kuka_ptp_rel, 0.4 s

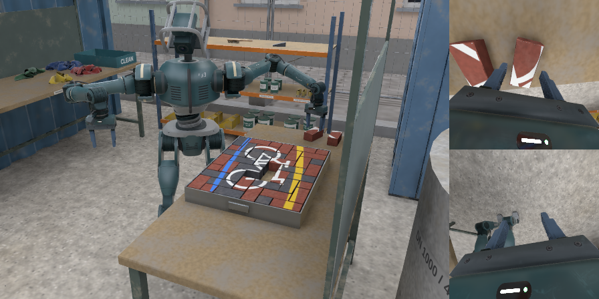R joints 83 73 -73 110 -88 101 37, 407 -360 170, 0 0 -100, 0 -100 0, 68. L joints 80 138 -100 100 -85 72 -90, 45 650 67, 0 0 -100, -77 -64 0, 68. Torso joints 354. Base. Camera 1922 -5 811, -91 9 -41, 10 100 0

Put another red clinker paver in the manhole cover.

L: PTP_REL {A1 0.47, A2 -0.57, A3 -2.16, A4 -0.29, A5 -0.59, A6 -1.81, A7 0.20}
